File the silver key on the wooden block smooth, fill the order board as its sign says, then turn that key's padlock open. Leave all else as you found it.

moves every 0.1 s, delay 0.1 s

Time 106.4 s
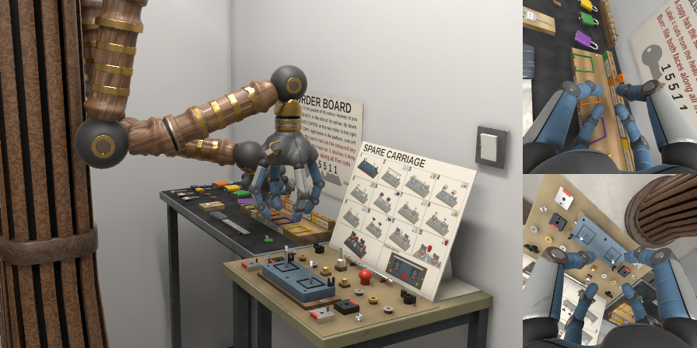C513 R515603609500600500462500592078t500451679i549500679m500548679r452500679e418560582 L509623725520556580510418556038t500529679i529500679m500471679r471500679e396563693

L499500493488486496500
L500500492489486496500
L500500493489486495500
L499500493488486495500
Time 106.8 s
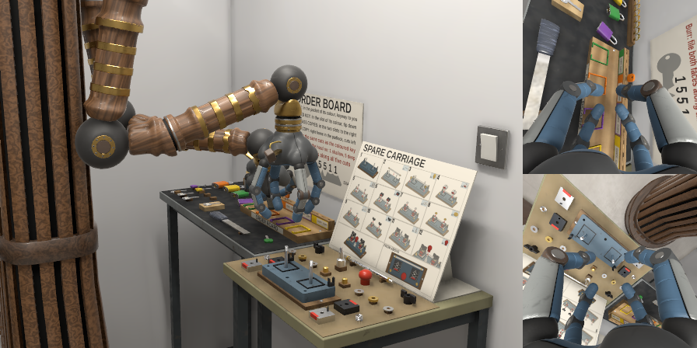C513 R515603609500600500462500592078t500451679i549500679m500548679r452500679e418560582 L508624721508569572492428569038t500529679i529500679m500471679r471500679e403562694

L499500493488486495500
L499500493488486496500
L499500493488486496500
L499500493488486495500
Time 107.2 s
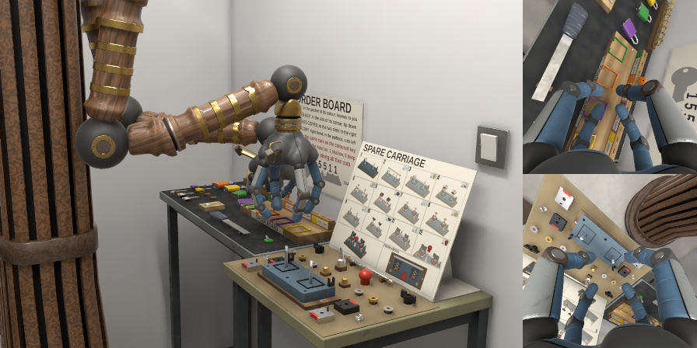C513 R515603609500600500462500592078t500451679i549500679m500548679r452500679e418560582 L508625717500580560471442576038t500529679i529500679m500471679r471500679e407561695

L498501493488486495500
L498501493488487496500
L498500493488487496500
L499500493489486495500
